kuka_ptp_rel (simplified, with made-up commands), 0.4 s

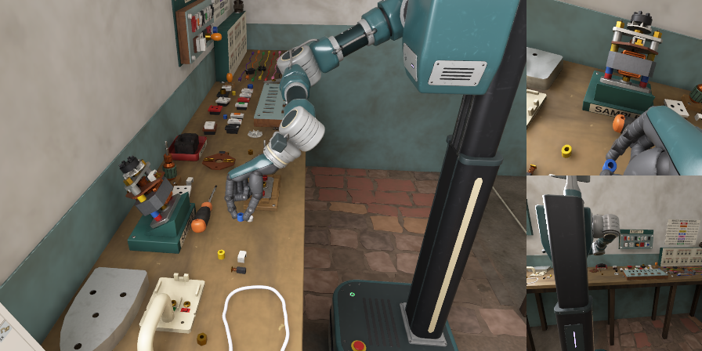R joints 63 -7 -97 86 -159 81 -59, 467 278 870, 8 37 -93, 98 -21 0, 1, tips 15 36 124, 17 59 125, 6 44 65, -10 41 57, -21 41 52. Torso joints 734. Base. Camera 352 962 1375, 8 -86 -51, -100 -10 0

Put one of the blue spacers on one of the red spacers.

PTP_REL {A1 5.75, A2 6.67, A3 2.35, A4 16.25, A5 5.65, A6 17.01, A7 11.51}
GRIP(0.0)
SET_thumb({thumb_x 1.0, thumb_y -0.5, thumb_z 0.7})
SET_middle({middle_x 0.1, middle_y 1.1, middle_z -1.5})
SET_ring({ring_x -0.5, ring_y 3.3, ring_z -2.1})
SET_torso({t1 0.8})
